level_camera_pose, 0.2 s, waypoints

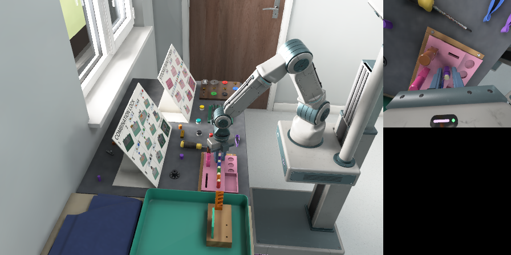R 122 957 1007, 0 100 0, 91 1 42, 23. Base. Camera 1005, 0 61 79, 100 0 0
R530739502500600500591501542023 B500500500

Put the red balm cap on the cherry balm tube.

R530737502499600500591501542030
